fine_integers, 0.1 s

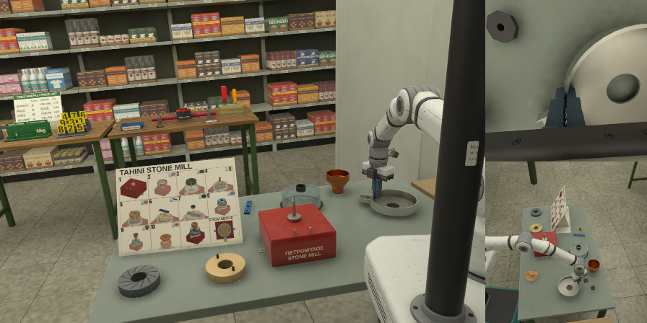R 785 18 34, 1 1 -100, -79 -61 -1, 2. Base. Camera -552 388 648, 94 10 -32, 8 -99 -8
78508,1796,3376,-28091,13829,-150,163,0,0,0

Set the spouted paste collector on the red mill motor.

76132,3983,6335,-28707,12907,21,21,0,0,0
